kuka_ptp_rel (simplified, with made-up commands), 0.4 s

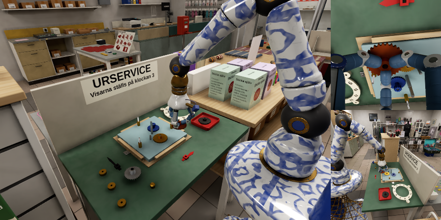R joints 1 21 16 116 -8 44 -35, 449 90 104, 0 1 -100, 58 82 1, 14, tips 0 -16 132, 13 7 132, -12 7 132. Torso joints 523. Base. Camera 11 580 549, 63 -60 -49, -70 -72 -2

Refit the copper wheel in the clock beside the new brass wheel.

PTP_REL {A1 -5.40, A2 9.30, A3 2.17, A4 -18.91, A5 -3.12, A6 10.28, A7 -2.52}
GRIP(0.0)
